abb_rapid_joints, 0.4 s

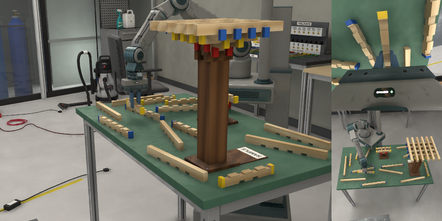R joints -26 52 27 88 -29 46 -62, 475 405 847, 0 1 -100, 79 61 1, 17. Torso joints 529. Base. Camera -81 2083 1293, 23 -94 -26, -97 -24 -1
MoveAbsJ [-26.5,52.2,27.0,88.1,-29.3,46.2,-62.5], vmax, fine, tool0;
g_MoveTo 17.1;
Set_torso [528.7];
Set_base [0.0,0.0,0.0];

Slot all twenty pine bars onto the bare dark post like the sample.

MoveAbsJ [-31.4,41.5,24.8,99.6,-23.2,43.5,-42.3], vmax, fine, tool0;
g_MoveTo 0.3;
